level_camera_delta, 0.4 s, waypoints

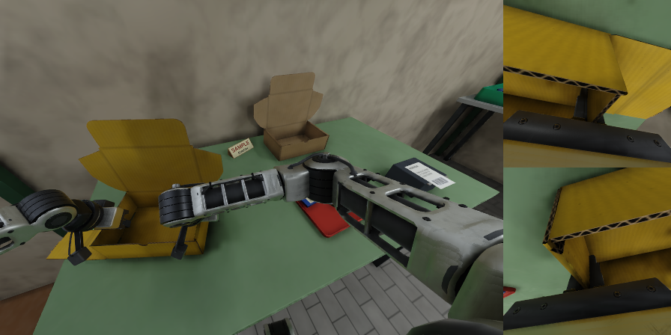R -141 437 288, -2 87 49, -100 0 -5, 9. L -384 457 270, -2 92 40, -100 0 -4, 2. Base. Head -12 41. Camera 1255, 0 65 76, 100 0 0

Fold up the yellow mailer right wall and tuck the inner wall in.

R498503503499500500499 L498504503500500500498 B500500500 E499500
